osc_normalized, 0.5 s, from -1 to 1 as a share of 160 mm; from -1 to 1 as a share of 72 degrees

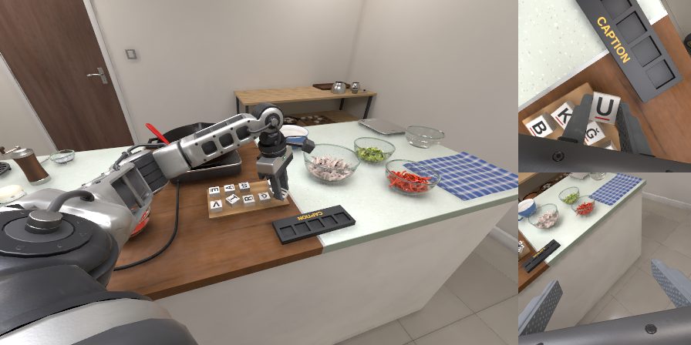R 277 -279 347, 75 33 -57, 38 -92 -4, 110. L 480 324 76, 13 -17 -98, -97 -24 -8, 31. Base. Head 43 33. Camera 105 61 430, 62 57 -54, 68 -73 0

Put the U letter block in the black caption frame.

[0.000, 0.000, 0.000, 0.000, 0.000, 0.000, -1.00, -0.121, -0.474, -0.064, -0.097, 0.073, -0.508, 0.56, 0.000, 0.000, 0.000, 0.000, 0.000]
